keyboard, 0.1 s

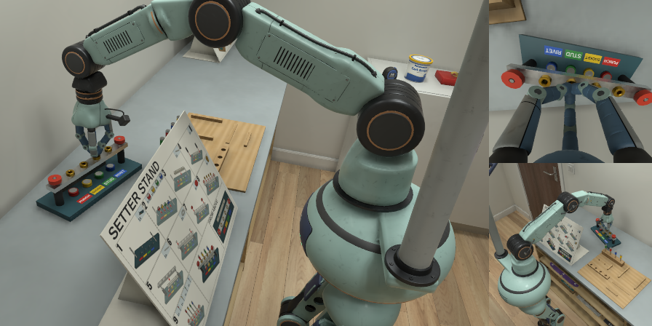R -330 589 874, -1 100 0, -72 -1 -69, 0, tips 0 -4 143, 3 4 144, -6 3 144. Base. Camera 688, 6 56 83, 99 -10 0

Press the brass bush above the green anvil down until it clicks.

-
